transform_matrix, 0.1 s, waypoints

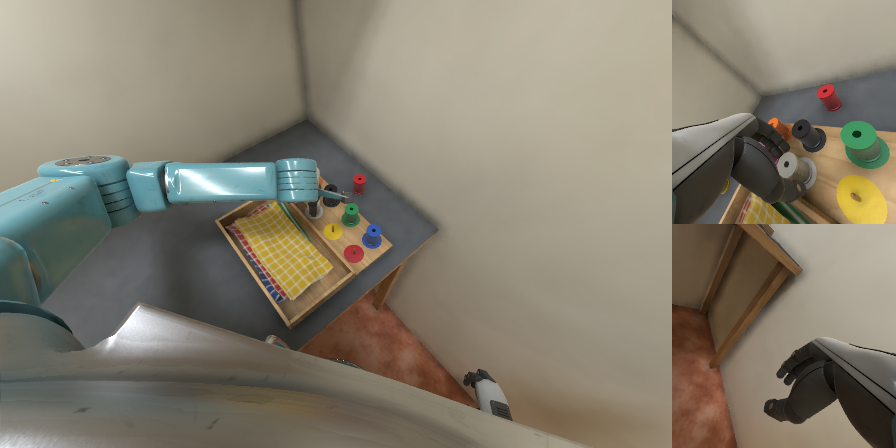R 201 -268 663, 10 0 -100, 100 0 10, 34, tips 15 22 125, 21 71 125, 4 71 126. L 493 181 838, 0 0 -100, -94 -34 0, 48, tips 15 -16 125, 21 -78 125, 4 -78 125. Base. Camera 128 19 1365, 51 15 -85, 27 -96 0
right matrix: 0.003 0.995 0.098 0.201 1.000 -0.003 -0.004 -0.268 -0.004 0.098 -0.995 0.663; gripper: 0.034; thumb: 0.015 0.022 0.125; index: 0.021 0.071 0.125; middle: 0.004 0.071 0.126
left matrix: 0.344 -0.939 0.002 0.493 -0.939 -0.344 -0.002 0.181 0.002 -0.001 -1.000 0.838; gripper: 0.048; thumb: 0.015 -0.016 0.125; index: 0.021 -0.078 0.125; middle: 0.004 -0.078 0.125
base: 0.000 0.000 0.000

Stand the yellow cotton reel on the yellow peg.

right thumb: 0.016 0.022 0.125; middle: 0.004 0.071 0.125
left matrix: 0.345 -0.939 0.002 0.494 -0.939 -0.345 -0.002 0.184 0.002 -0.001 -1.000 0.859; gripper: 0.049; thumb: 0.015 -0.015 0.125; middle: 0.004 -0.078 0.126
